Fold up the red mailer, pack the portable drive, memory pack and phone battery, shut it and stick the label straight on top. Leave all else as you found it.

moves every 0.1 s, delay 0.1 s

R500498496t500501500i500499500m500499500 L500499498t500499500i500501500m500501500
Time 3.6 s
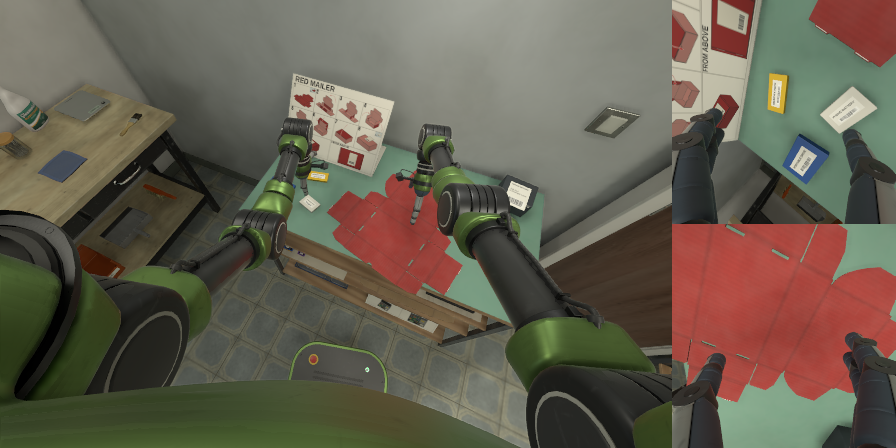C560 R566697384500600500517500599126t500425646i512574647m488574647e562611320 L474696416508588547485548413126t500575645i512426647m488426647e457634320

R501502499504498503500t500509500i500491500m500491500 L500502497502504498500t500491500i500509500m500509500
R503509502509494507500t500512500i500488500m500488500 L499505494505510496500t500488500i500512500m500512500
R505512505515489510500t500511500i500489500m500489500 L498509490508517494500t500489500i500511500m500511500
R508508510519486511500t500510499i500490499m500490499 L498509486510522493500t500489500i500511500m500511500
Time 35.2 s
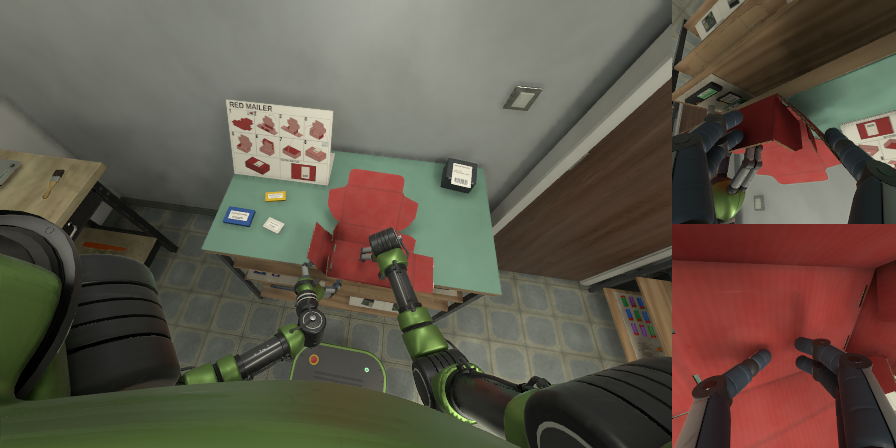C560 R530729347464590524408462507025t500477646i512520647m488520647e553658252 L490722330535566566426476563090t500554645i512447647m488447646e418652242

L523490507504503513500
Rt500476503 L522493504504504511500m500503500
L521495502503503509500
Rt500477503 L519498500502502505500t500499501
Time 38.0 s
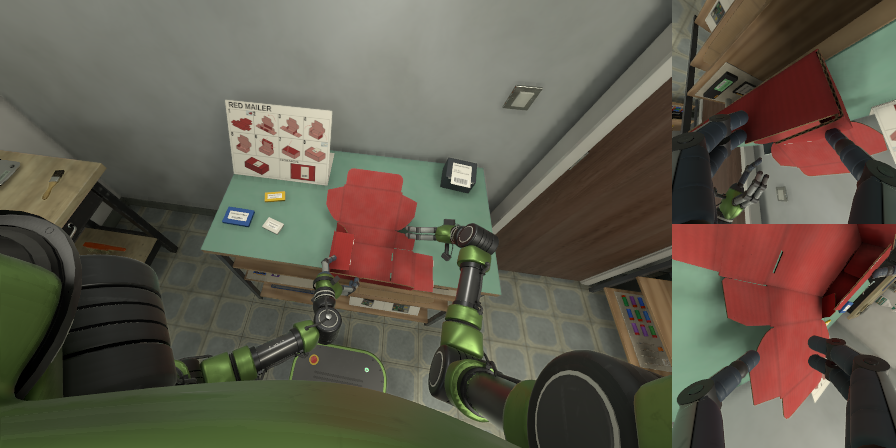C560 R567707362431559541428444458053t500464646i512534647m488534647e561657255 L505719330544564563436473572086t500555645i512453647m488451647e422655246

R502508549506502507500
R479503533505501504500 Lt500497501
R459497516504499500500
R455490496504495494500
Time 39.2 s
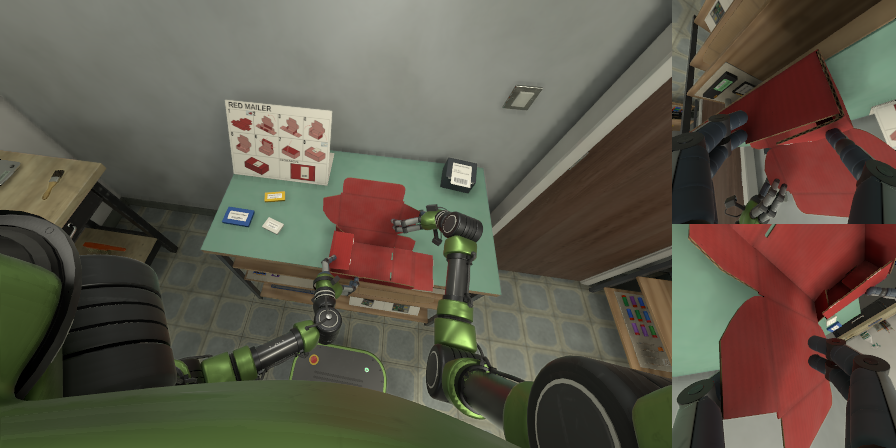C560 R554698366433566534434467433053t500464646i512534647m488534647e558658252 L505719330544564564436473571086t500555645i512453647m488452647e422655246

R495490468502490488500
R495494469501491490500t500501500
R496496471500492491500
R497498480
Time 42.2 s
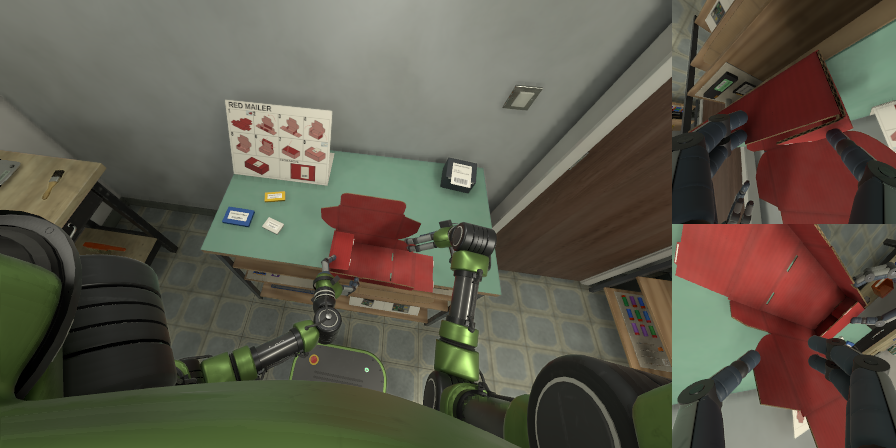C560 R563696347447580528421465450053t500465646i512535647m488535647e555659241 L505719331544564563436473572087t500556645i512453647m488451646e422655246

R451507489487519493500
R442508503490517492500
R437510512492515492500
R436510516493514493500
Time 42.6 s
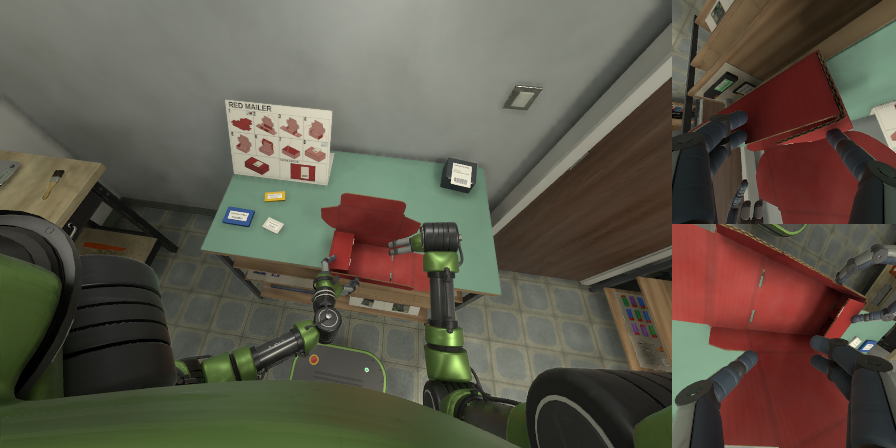C560 R548698343459588525410465474058t500462646i512537647m488537647e555659240 L505719331544564563436473572087t500556645i512453647m488451647e422655246

R435510517493514493500
R435510516493514493500
R434509516493514493500
R435510516493514493500
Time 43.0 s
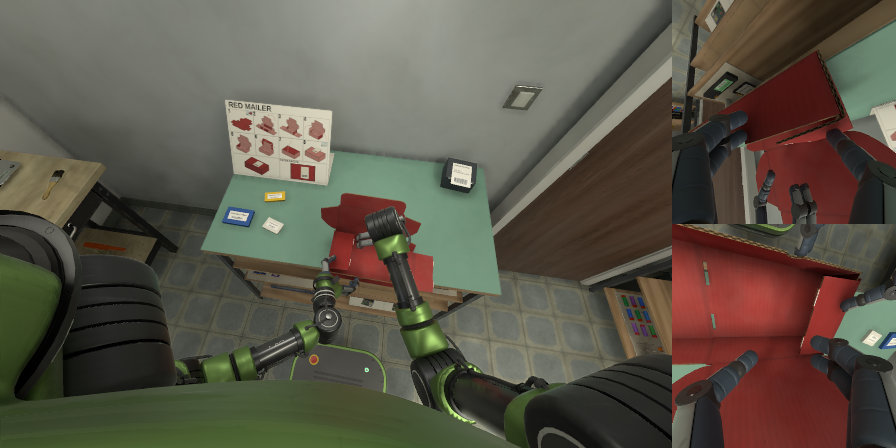C560 R528701348470593523404472491058t500462646i512537647m488537647e550657253 L505719331544564563436473572087t500556645i512453647m488451646e422655246

R435510517493514493500
R448508513495511494500
R469503507497506497500
hold
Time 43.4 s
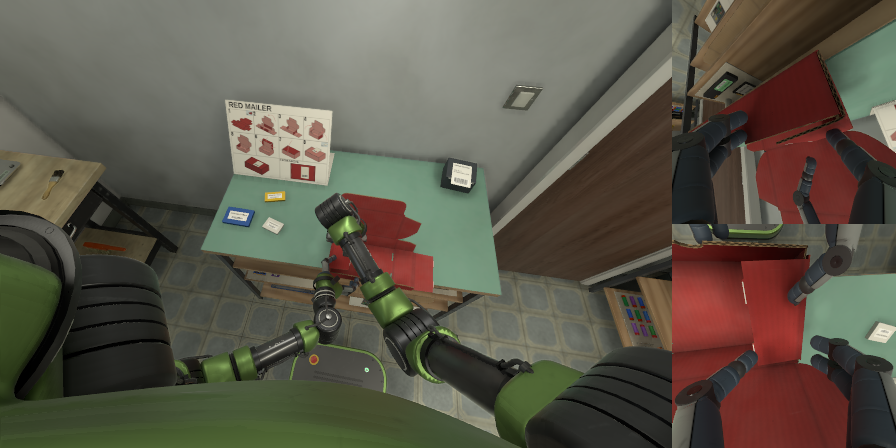C560 R505705353483597519402481510058t500462646i512537647m488537647e537651271 L505719330544564563436473572087t500556645i512453647m488451646e422655246

hold
hold
hold
R500500500
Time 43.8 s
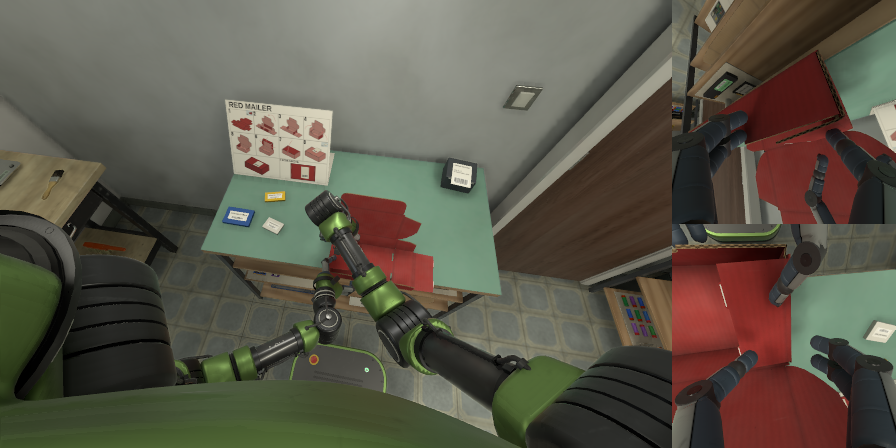C560 R500706355485597518402483513058t500462646i512537647m488537647e535650273 L505719331544564563436473572087t500555645i512453647m488451647e422655246

R501502501
R504511506498502501500
R507521510496504502500
R507527509496503506500
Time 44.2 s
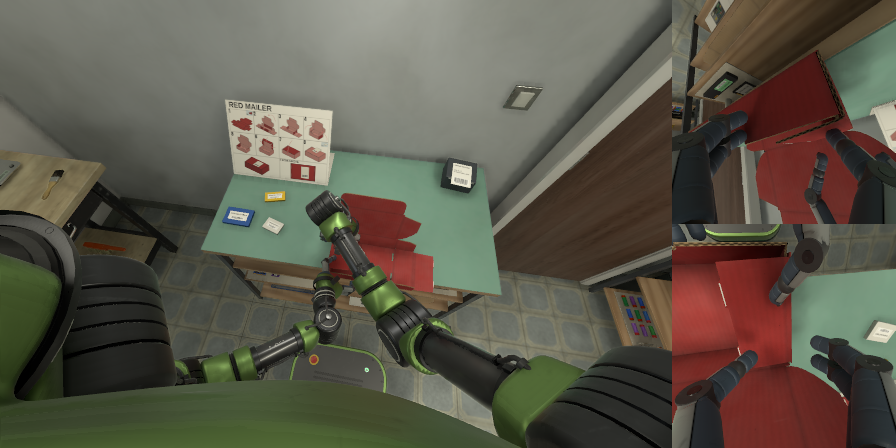C560 R501707355485597517402483514058t500462646i512537647m488537647e535650273 L506719330544564563436473572087t500555645i512453647m488451647e422655246

R505528504496501510500t500504500i500496500m500496500
R503525501498500512500t500505500i500495500m500495500
R501523500498499512500t500505500i500495500m500495500
R499519500499499510500t500505500i500495500m500495500
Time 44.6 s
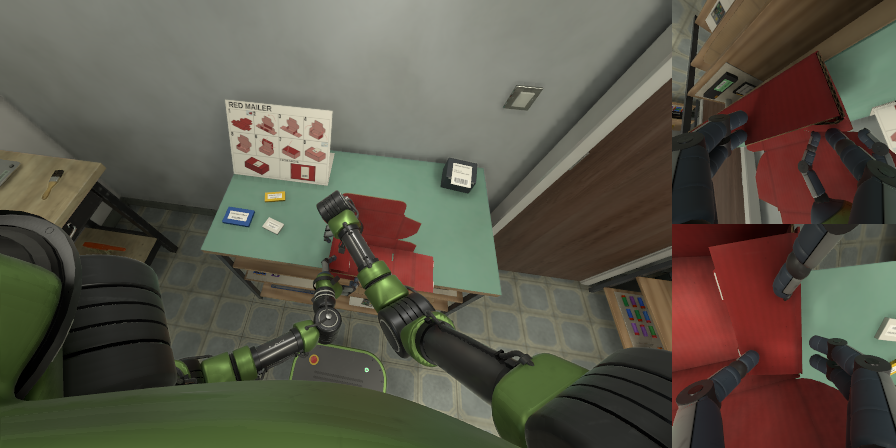C560 R502716358476596513405474517053t500465645i512535647m488535647e537649276 L505720330544564563436473572086t500555645i512453647m488451647e422655246

R498516499500499508500t500505500i500495500m500495500 Lt500500501i500495500m500496500
R498513499501500507500t500505500i500500499m500499500
R498513499501500506500t500505500i500501500m500501500 L500500498500500499500t500502500m500495500
R498511499501500505500t500505500 L501498499503504496500
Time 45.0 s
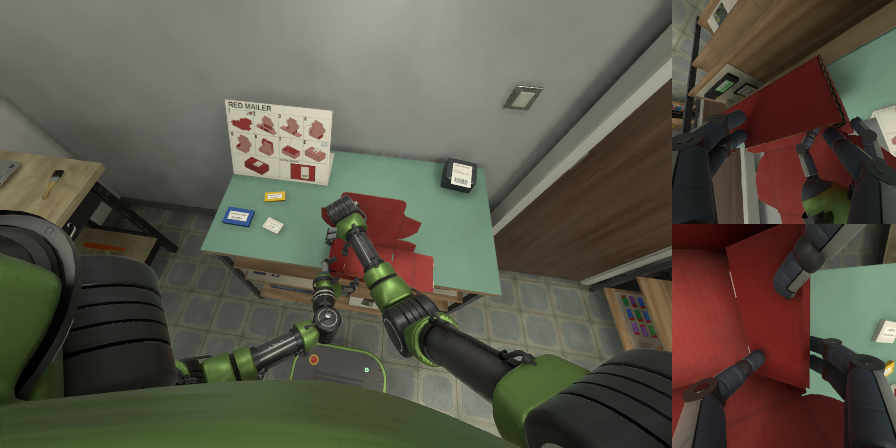C560 R501722358466593512408465517042t500471645i512530647m488531647e539649276 L505720330544565562435475572086t500553646i512449647m488450647e422655245

R497509499501500504500t500499500i500499500m500499500 L501497499506507492500
R496508499501500504500t500504499i500495499m500494499 L500496500508508489500i500499500
R496507500i500494499m500493499 L499495499509507488500
R496506500500500502500 L498494499509506489500
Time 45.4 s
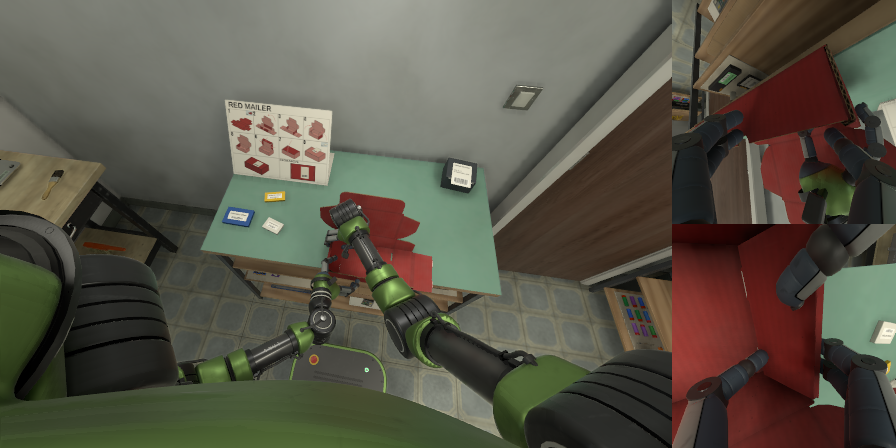C560 R500726358461591513410459516040t500474645i512531647m488531647e539650276 L506719330553557563438476575089t500554645i512448647m488447647e420654243

R496505500t500503500i500496500 L496495499508504490500
R496504500t500503500i500497500m500496500 L495497499506502493500
R496504500t500503500i500497500 L495498500504501496500
R497503500i500497500m500496500 L494499500
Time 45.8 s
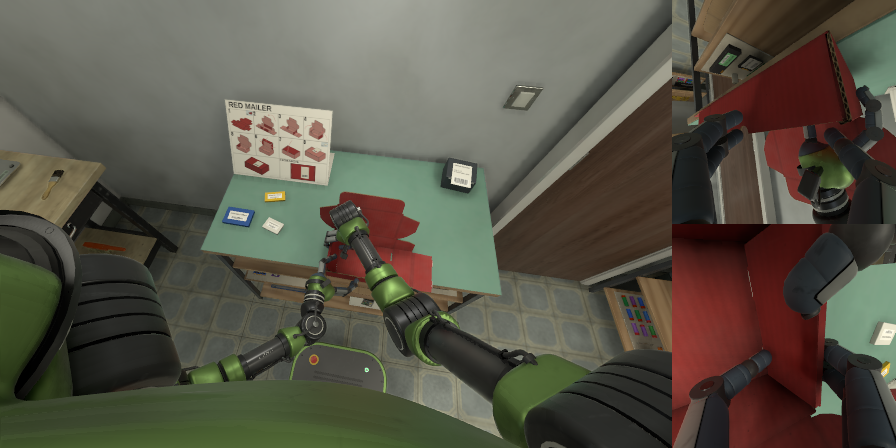C560 R499728358460591513411458516031t500479644i512526646m488526646e539649277 L505717330562544564439476576089t500554645i512447647m488447647e419653240

R497503500t500502500i500497500m500496499 L494499500
R497502500t500502500i500497500m500496499 L495499500
R497502500t500502500
R498502499t500502500i500497500m500497500
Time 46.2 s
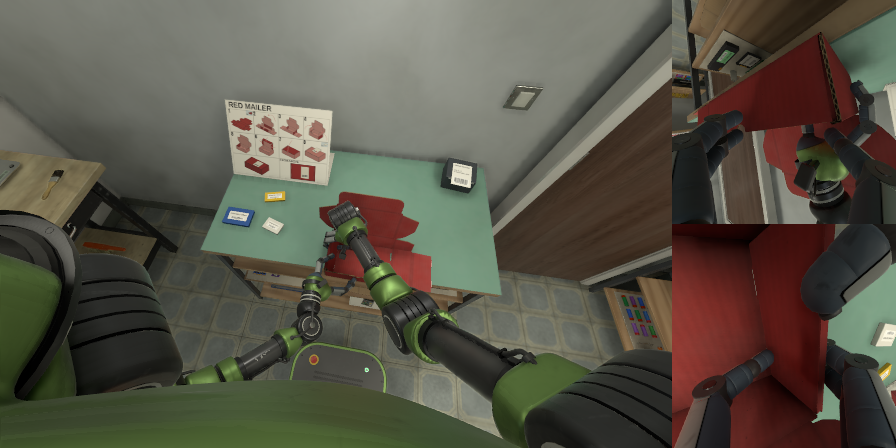C560 R498729358460591513411458516025t500481644i512523646m488524646e538649278 L503717331563542565439475576089t500554645i512447647m488447647e419652238

R498502499t500503499i500497499m500496499
Rt500504499i500496499m500495499
R499501499t500504499i500495499m500495499
Rt500505499i500495499m500494499
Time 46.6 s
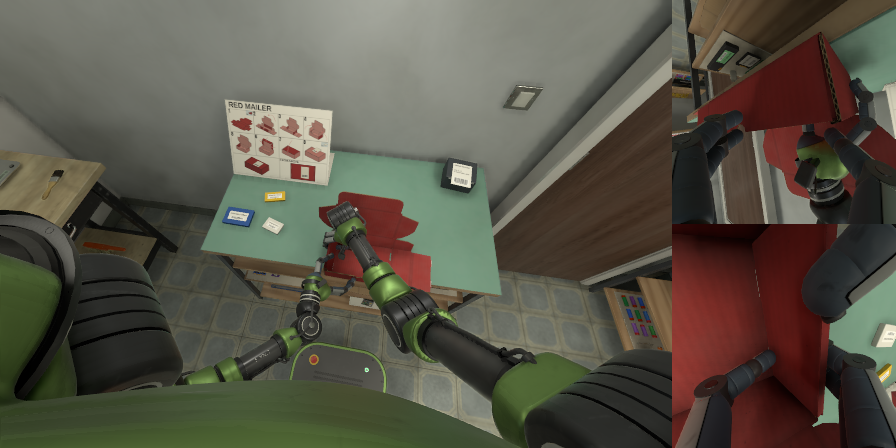C560 R497730358460591513411458517021t500483643i512522646m488522646e538648278 L502717331563542565439475576089t500554645i512447647m488447647e419652238

Rt500505499i500495499m500494499
R500500499t500506499i500494499m500493499
Rt500507498i500493498m500493498
Rt500508498i500493498m500492498
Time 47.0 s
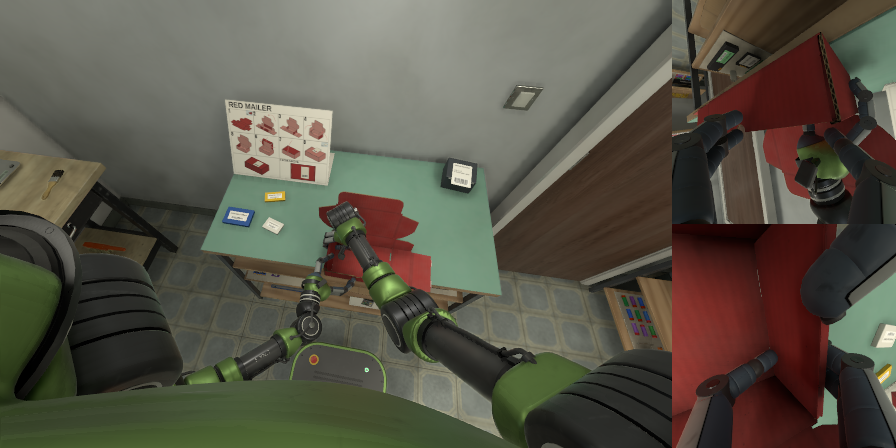C560 R497730358460591513411458516018t500485643i512520646m488520646e538648278 L502717331563542565439475576089t500554645i512447647m488447647e419652238

Rt500509497i500492497m500491497
Rt500509497i500491497
Rt500510496i500490497m500490497
Rm500489497
Rt500511496i500489497m500488497
Rt500512495i500489496m500488496
hold
Rt500514495i500487496m500487496
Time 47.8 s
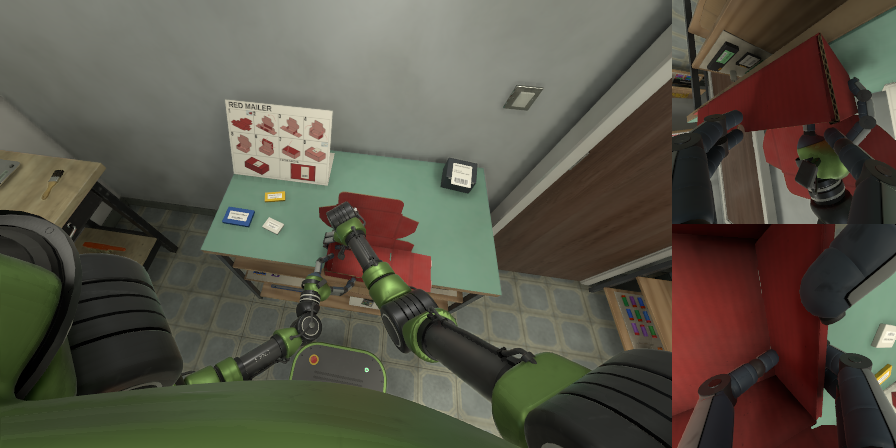C560 R497730358460591513411458516015t500486643i512518645m488518646e538648278 L502717331563542565439475576089t500554645i512447647m488447647e419652238

Rt500515494i500487495m500486495
hold
Rt500516493i500485495m500485495 L500499498
R501500499t500516493i500485495m500485495
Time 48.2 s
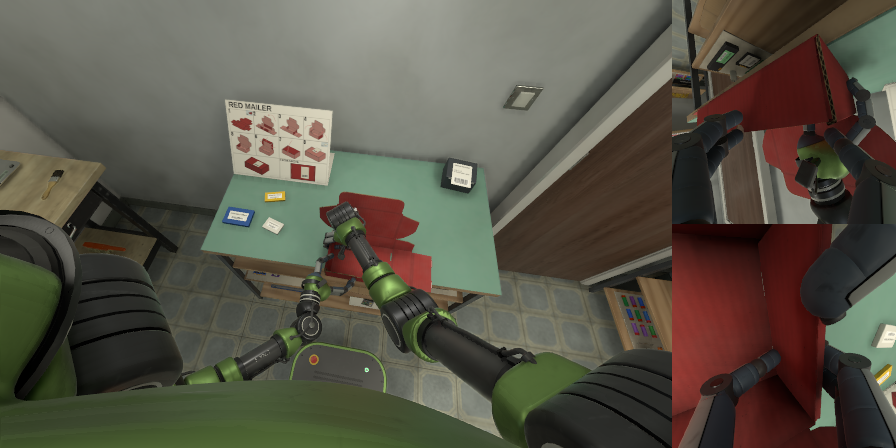C560 R497730358460591513411458516012t500488643i512517645m488517645e538648278 L502717331563542565439475576089t500554645i512447647m488447647e419652238

Rt500515493 L500498497
Rt500516492i500487495m500487495
Rt500516492i500486495m500486495
Rt500517491i500485494m500485494
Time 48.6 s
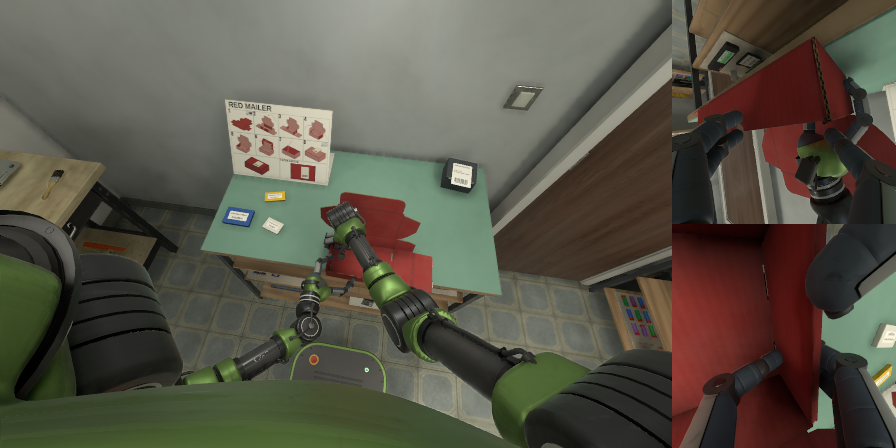C560 R497730358460591513411458516005t500491642i512513644m488513645e538648278 L502717330563542565439475576089t500554645i512447647m488447647e418652238

Rt500518491m500484494
Ri500484494
Rt500515493i500487495m500487495
Rt500509497i500491497m500491497
Rt500506498i500494498m500494498
Rt500503500i500496499m500496499
Rt500502500i500497499m500497499
Rt500501500i500498499m500498499
Rt500501500m500499500
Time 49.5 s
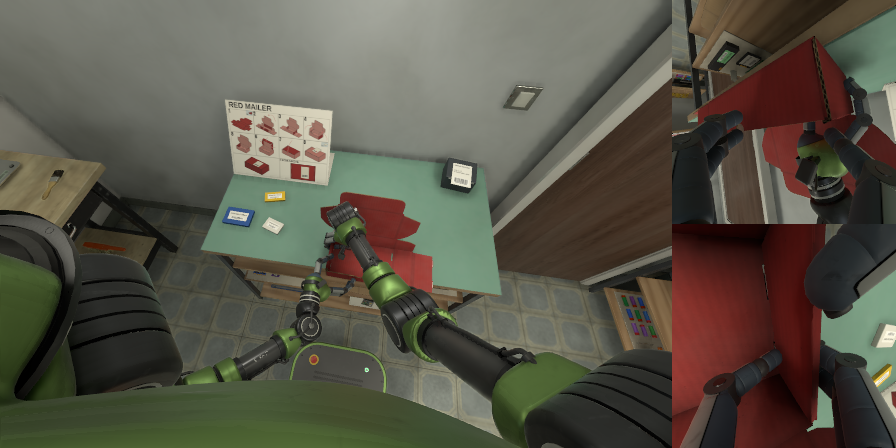C560 R497730358460591513411458516007t500490644i512514645m488514645e538648278 L502717330563542565439475576089t500554645i512447647m488447647e418652238

Rt500500501i500499500
Rm500499500
Rt500506498i500494498m500494498
Rt500518490i500485493m500485493
Rt500528481i500476488m500476488
Ri500475488m500475488
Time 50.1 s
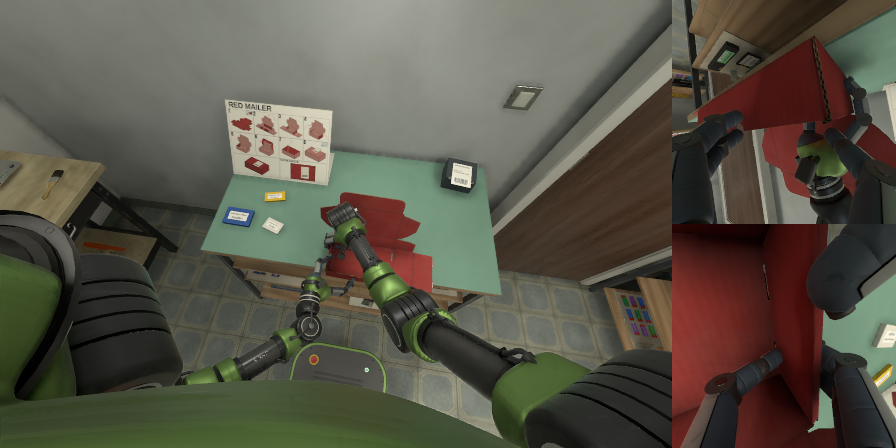C560 R497730358460591513411458517005t500491643i512513645m488514645e538648278 L502717330563542565439475576089t500554645i512447647m488447647e418652238

Rt500527483i500475488m500475488
Rt500525484i500475487
R501499499
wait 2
Rt500523486i500477488m500476489 L498501500
Rt500518491i500481492m500481492 L496503500
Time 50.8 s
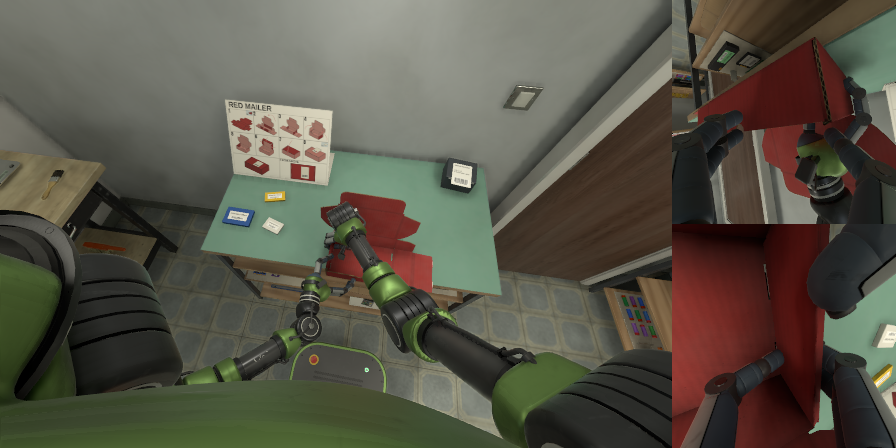C560 R497730358460591513411458516004t500493642i512513645m488513645e538648278 L502717330563542565439475576089t500554645i512447647m488447647e418652238

Rt500513494i500485494m500485494 L496508500
Rt500507497i500490496m500490496 L498512499
Rt500504499i500493497m500493498 L501514499
Rt500502500i500494498m500495498 L502514498
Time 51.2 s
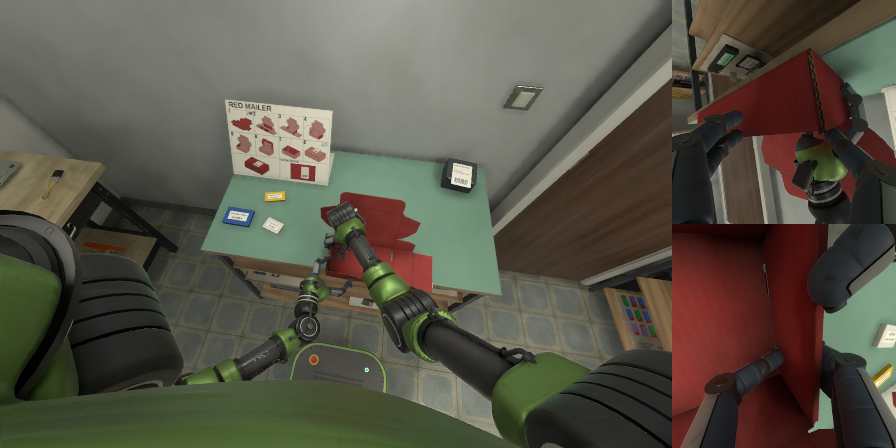C560 R497730358460591513411458516005t500491643i512513645m488513645e538648278 L501719331563542565439475576090t500554645i512447647m488447647e419652238

Rt500501500i500496498m500496499 L502517498499500500500
Ri500497499m500497499 L502518499
R501500499t500501500m500498499 L501517499t500496501
Ri500497499m500498499 Lt500494502
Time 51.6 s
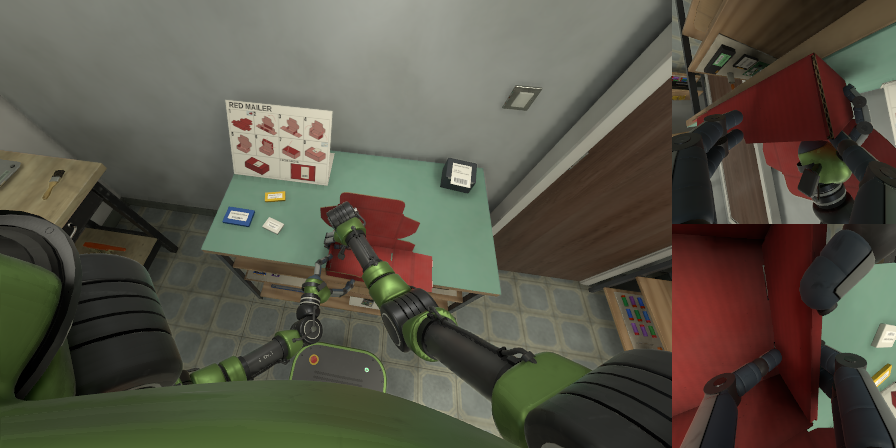C560 R497730359460591513411458516008t500489644i512514645m488514646e537648280 L502721331563540567439471574094t500558644i512447647m488447647e421653242

Ri500498499 Lt500492502
Lt500490503
Rm500498499 L498513501t500489503
Lt500488503
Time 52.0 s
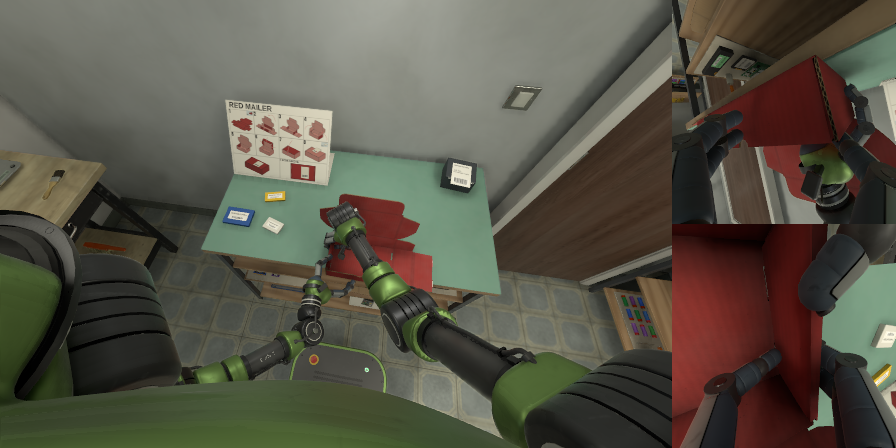C560 R497730359460591513411458516009t500489645i512514645m488515646e538648280 L502721331562539568439469573096t500560644i512447647m488447647e421654243

Lt500487502
Rt500503499i500496499m500496499 L499512501t500487502
Rt500509497i500492498m500492498 L499505500t500486502
L498497500t500486502
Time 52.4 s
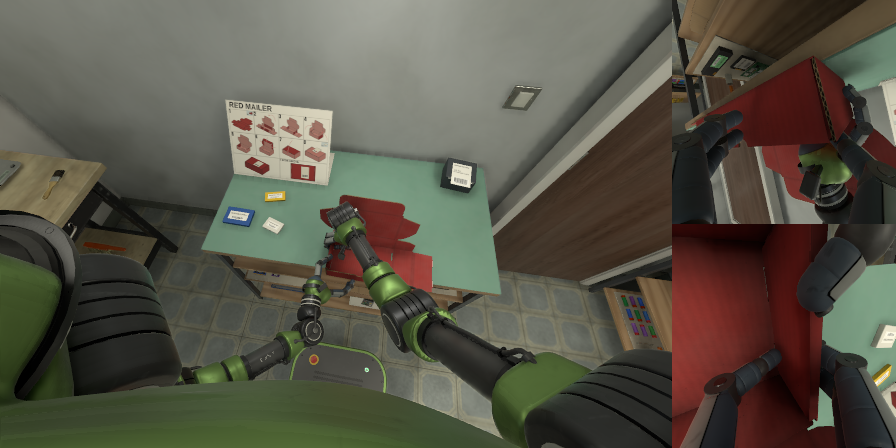C560 R497730359460591513411458516009t500489645i512515645m488515646e538648280 L502721331562539568439469573094t500558645i512447647m488447647e421654242

R500499500t500502499i500498499m500498499 L498490500t500486501
R499498500t500498500i500502500m500502500 L497484498t500492500i500504500m500504500
R498497500t500496500i500503500m500503500 L490481493494499500500t500495499i500511500m500512500
R498495499t500495500i500504500m500504500 L483484487494499504500t500490499i500511500
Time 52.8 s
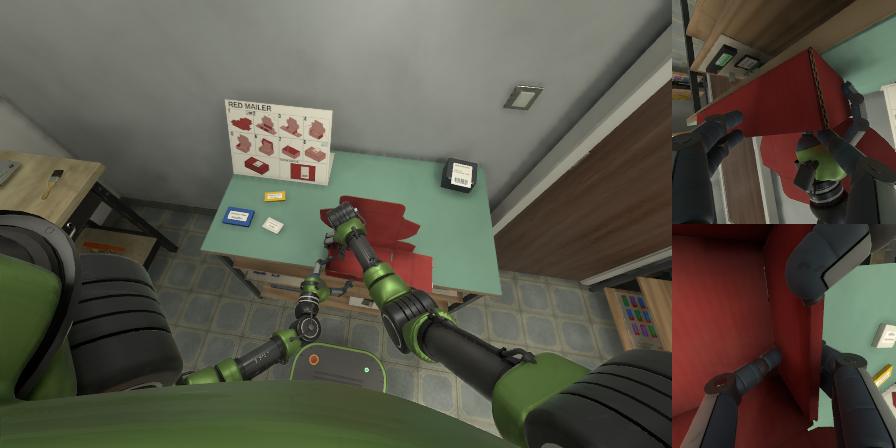C560 R497730358460591513411458517010t500489645i512515646m488515646e538648278 L501718330563542565439474575080t500546646i512449647m488449647e419652238

R499489498500500498500t500495500i500505500m500505500 L484491488495499504500i500512500m500512500
R500481498500500495500t500485500i500512500m500512500 L492495493497500503500t500489500i500512500m500512500
R500471499500500491500t500487501i500510501m500509500 L497496496497499503500t500488500i500512500m500512500
R500463499502501487500t500489501i500507501m500507500 L500494497496499504500t500488500i500512500m500512500
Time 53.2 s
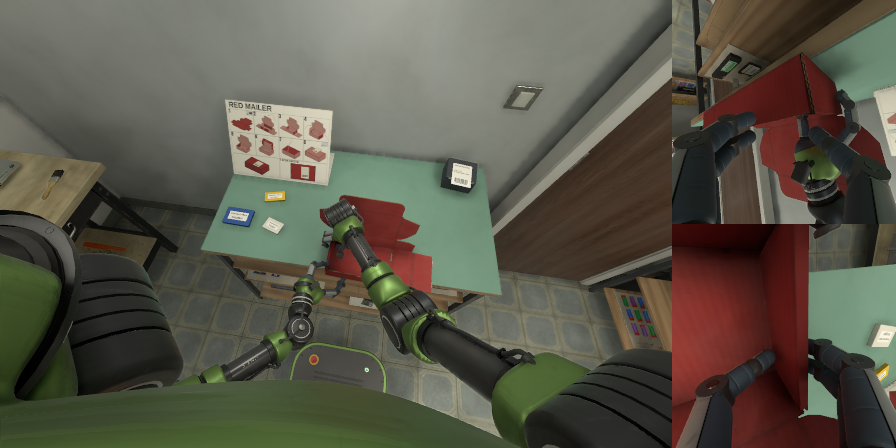C560 R497725358463592513409461517027t500479645i512523646m488523646e538648278 L496715327560549563440476576054t500535646i512463647m488463647e414649234

R501457498503501484500 L499492495495499506500t500488500i500512500m500512500
R506455495505501484500 L500491494494499506500t500494500i500512500m500511500
R523464490505498490500 L499491494494499507500t500496500i500506500m500505500
R543478484505494498500 L500491494494498507500i500502500
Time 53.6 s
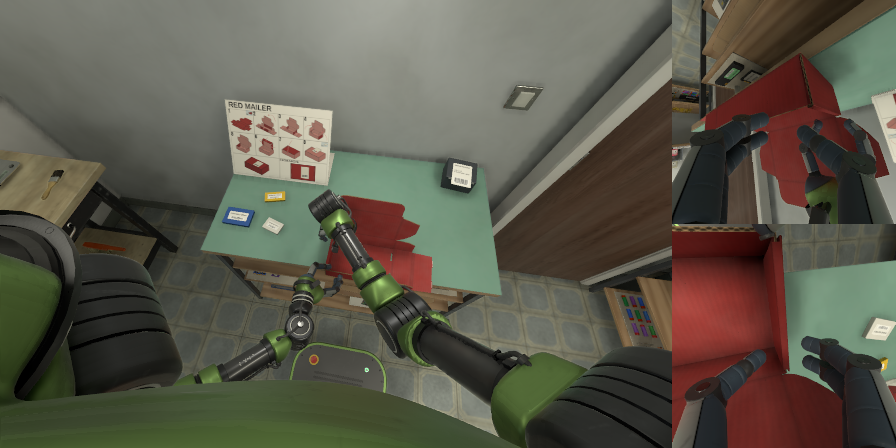C560 R498710357480597517404478516039t500471646i512527647m488527646e535648276 L496712326556557561440477577029t500523646i512477647m488477647e411648233

R559489480504491505500 L500491495495498507500t500494498i500503499m500503499
R566494478504490508500 L503491496493498506500t500499500i500502500m500503500
R567495478505490509500 L509493506487493502500
R565495478505490509500 L516494517479487498500
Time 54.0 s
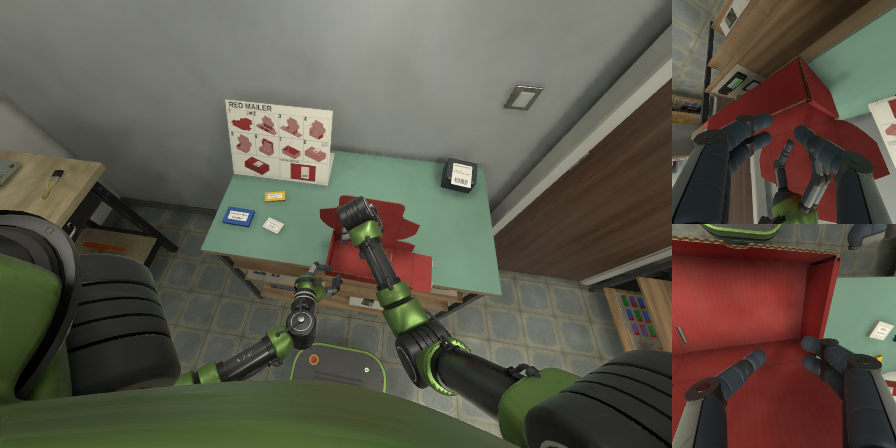C560 R517706351473594519404472505039t500471646i512527647m488527646e545655263 L495709325550565557440478577023t500519645i512480647m488479646e410648235

R564495478505490509500 L521496525474482495500t500501500
R564495478504489509500 L523496528471481495500
R565495479504489509500 L524496528470481494500
R564496480505489509500 L524496528470481494500
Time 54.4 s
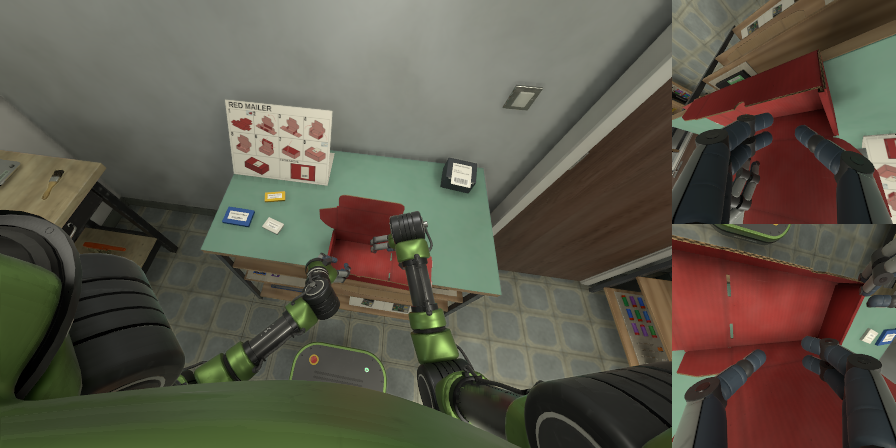C560 R540704344460589520408461491039t500471646i512527647m488528646e554658247 L502708333543579544424504565024t500521645i512480647m488480647e424654240

R561499483505488510500 L524497527471481494500
R556502487504486510500 L522497527471481495500
R550505493503485511500 L520501526474483496500
R545509498503484511500 L517507523477485496500
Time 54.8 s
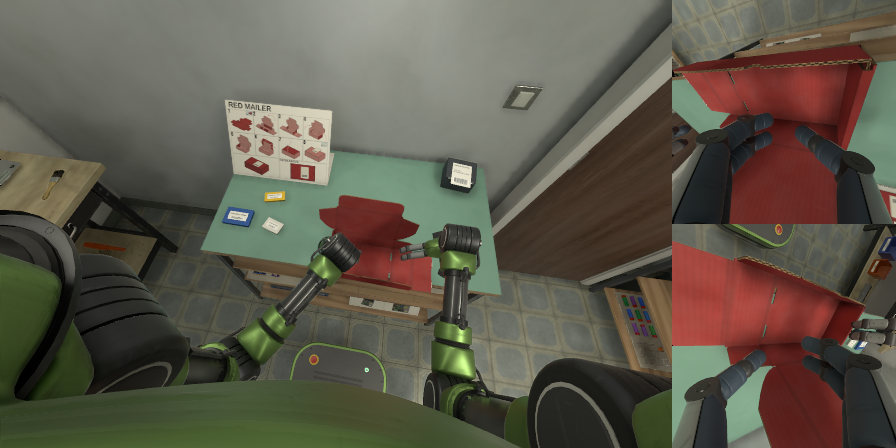C560 R558704339448583518415452477039t500471646i512527647m488528646e555659241 L509708342541587526414527543024t500521645i512480647m488480647e443658255

R542511501502482512500 L512521516484489497500
R541512502502481512500 L507535509490493498500
R540512502502481512500 L502545503495497499500
R538512501503483512500 L500547500
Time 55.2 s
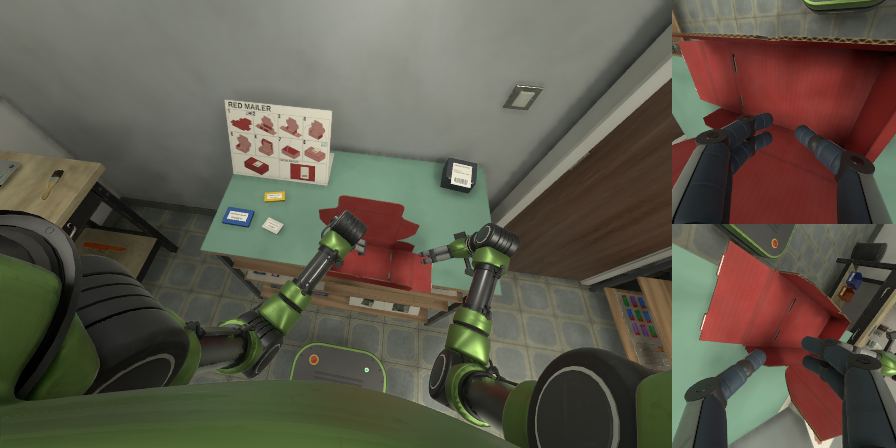C560 R576708338431572506433440457039t500471646i512527647m488528646e560658249 L514716348542590511410539522024t500521645i512480647m488480647e454658268

R526508500502488508500 L499538499
R513503500 L499527499
L498519499
L498515498
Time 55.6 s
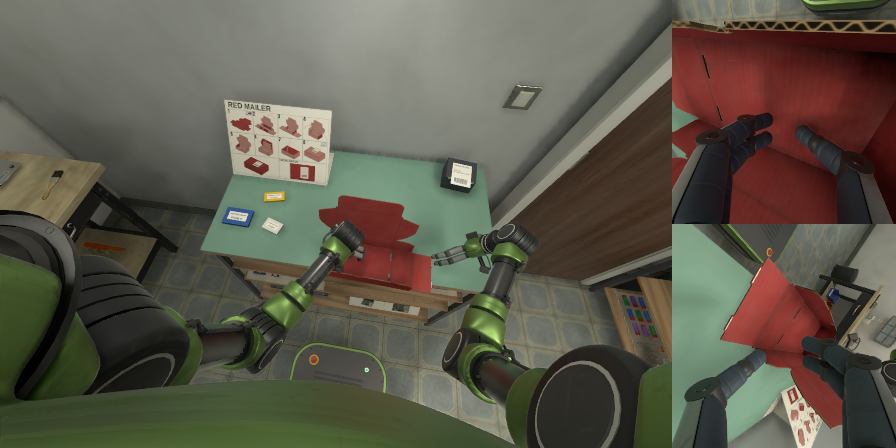C560 R584710338424565497446435447039t500471646i512527647m488528646e568655259 L514729348542590511410539521024t500521645i512480647m488480647e455657270

L498512498
Lt500505502
hold
Lt500510505
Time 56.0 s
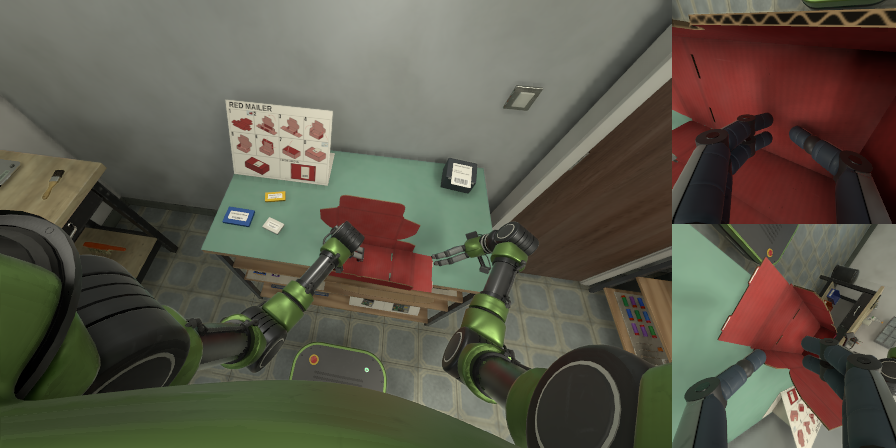C560 R585710339425566497445435447039t500471646i512527647m488528646e569655260 L515731349542590512410539521017t500514642i512480647m488480647e456657271

Lt500511505
R498501503 Lt500513506
R490506519 Lt500514506
R480511538 Lt500515506
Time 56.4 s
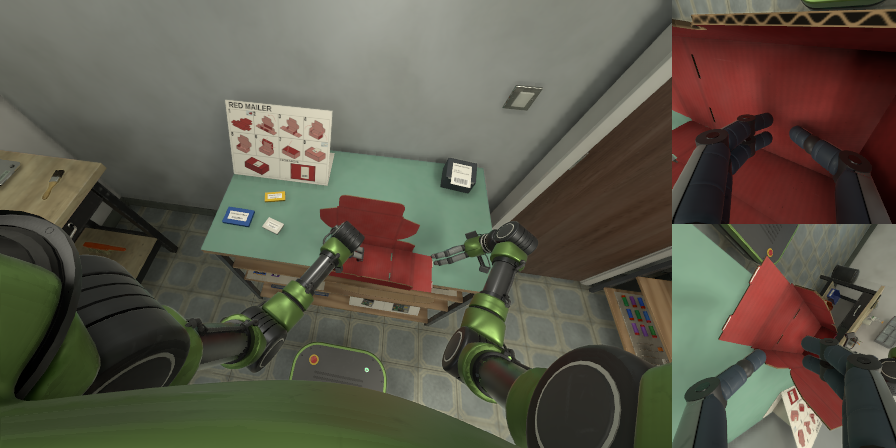C560 R584711340425566497445435447039t500471646i512527647m488528646e569655260 L514731349541590512410538521018t500515643i512480647m488480647e456657272

R473515552500501500500 Lt500516506
R469517552 L501509497t500517505
R467517536 Lt500518505
R466515517 Lt500519505
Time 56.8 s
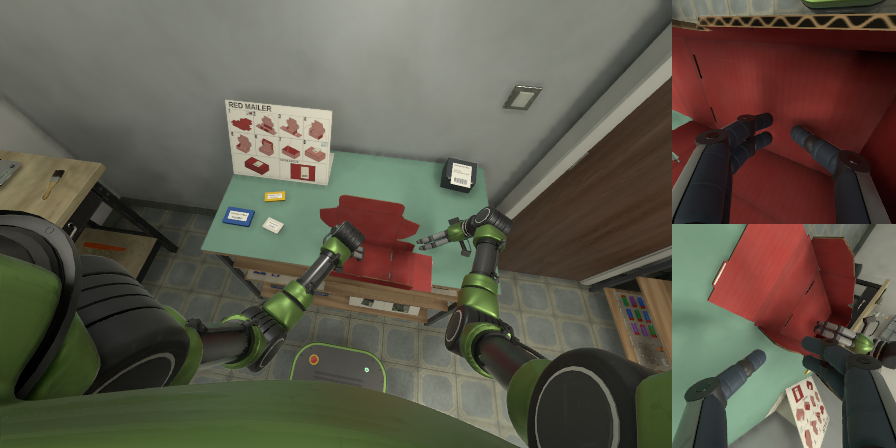C560 R575716357424565497445435448039t500471646i512527647m488528646e571652271 L514731349541590512410538521019t500516644i512480647m488480647e456657272

R471511495 Lt500520505
R477507481501501500500 Lt500521505
R482503471501503499500 Lt500522505
R483501467501506498500 Lt500522505
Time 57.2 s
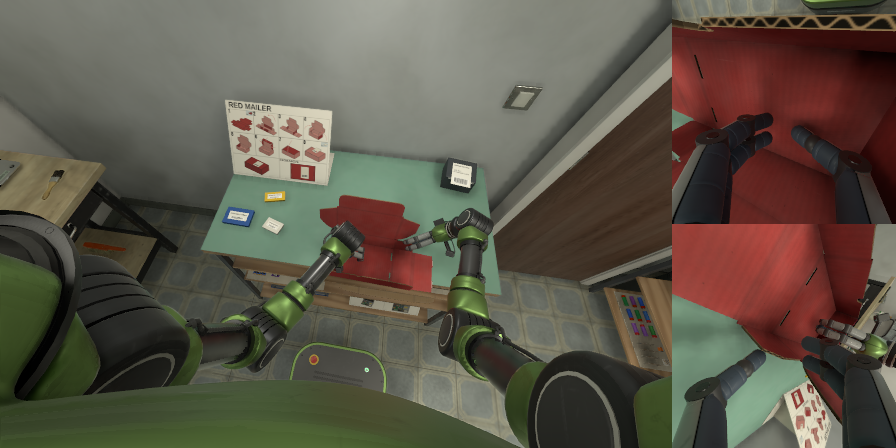C560 R565720355425566498445435448039t500471646i512527647m488527646e567653270 L515730349541590512410538521020t500517644i512480647m488480647e456657272

R478501468502510496500 Lt500523505
R471502472503515495500 Lt500523505
R465502480504518494500 Lt500524505
R461502488504520494500 Lt500525505
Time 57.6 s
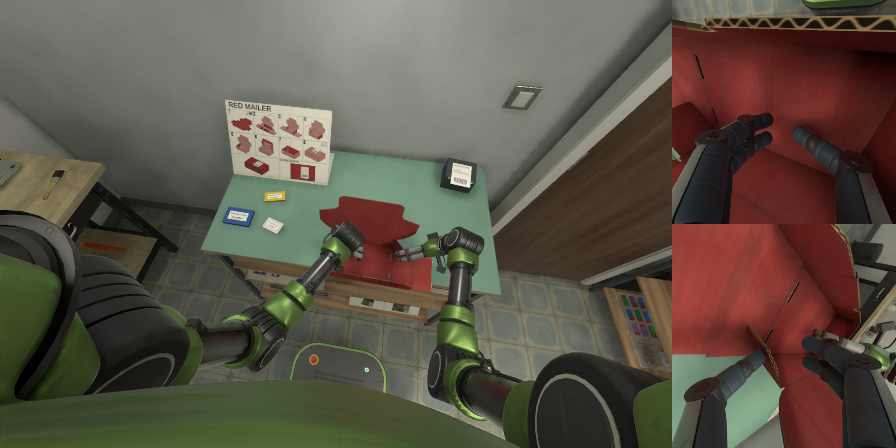C560 R556720345429570510434440454040t500471646i512527647m488527646e559658253 L515730349541590512410538521021t500518645i512480647m488480647e456657272

R461502498505521495500
R461503506506522497500 Lt500525505
R464503516507522498500 Lt500526505
R468503523506520499500t500501499 Lt500526504
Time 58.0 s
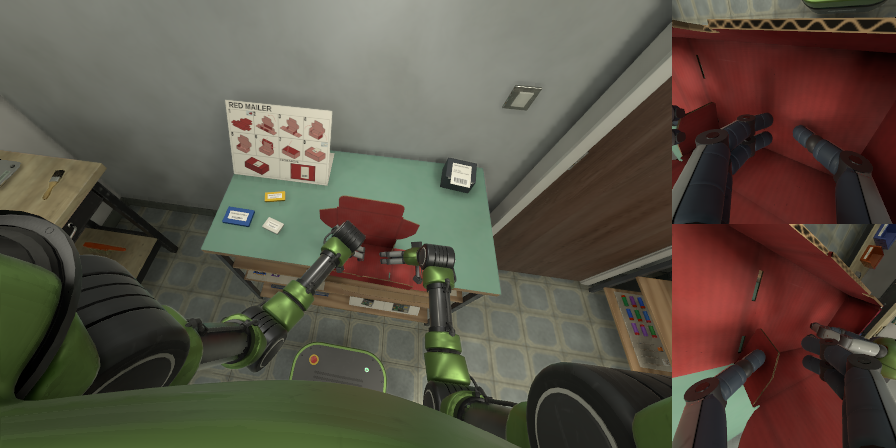C560 R543721345439572532421447470040t500470646i512527647m488527646e555659238 L515730350542590512410539521022t500519645i512480647m488480647e456657272

R476503529505515500500 Lt500526504
R483502530503509500500 Lt500527504
Rt500501500
R498500506
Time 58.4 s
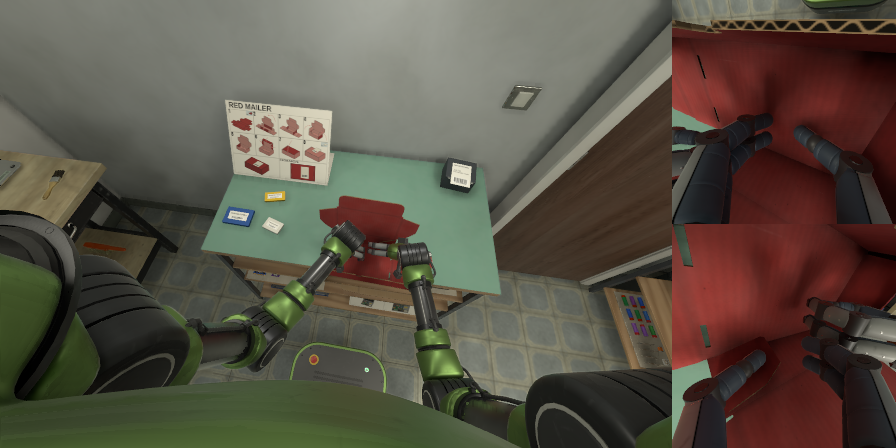C560 R536722353446571545416449480039t500471645i512527647m488527646e555659240 L515730350542590512410539521022t500519645i512480647m488480647e456657272

R507500488 Lt500527504
R514499475 Lt500528504
R522498471
R529496473500500501500t500495501i500505500m500504500
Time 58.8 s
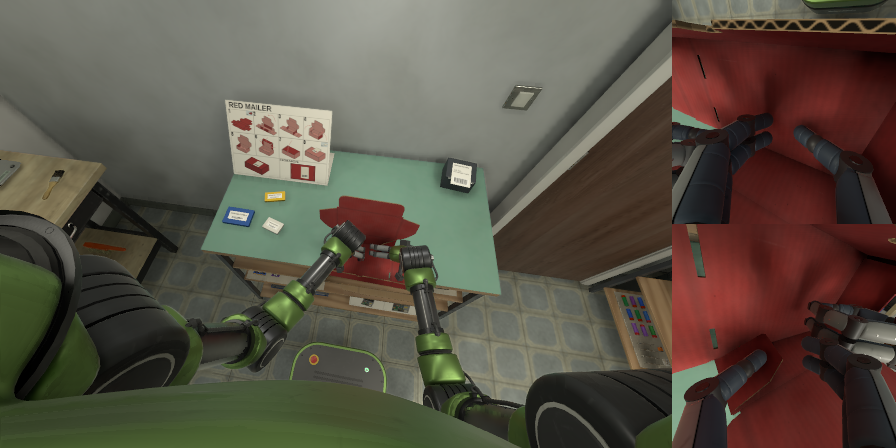C560 R538722350447571546416449481038t500472645i512527647m488527646e555659238 L515730349542590512410539521022t500519645i512480647m488480647e456657272

R537491474499502503500t500489500i500510500m500510500 Lt500529503
R542487471497503505500t500490500i500510500
R541486465493505507500
R536488461489506506500
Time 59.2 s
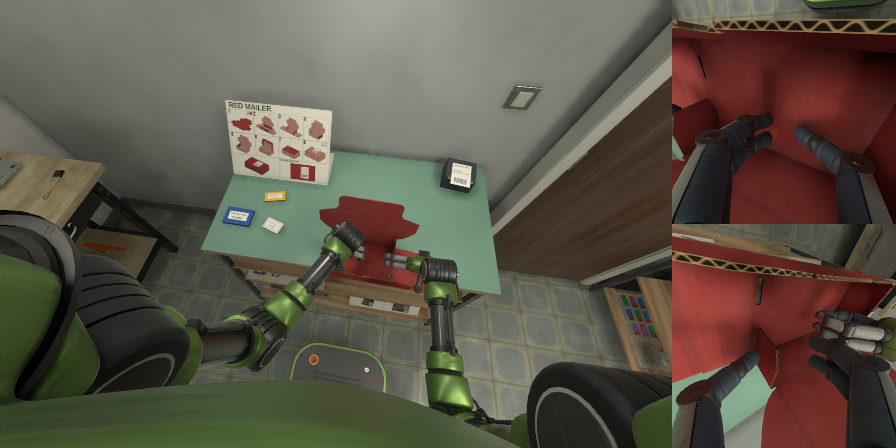C560 R551718340445569546418445484056t500463645i512536647m488535646e553658228 L515730349542590512410539521023t500520645i512480647m488480647e456657272

R529493457485507505500
R522497454482508503500
R511499452482507503500 Lt500529504
R499500454484506502500
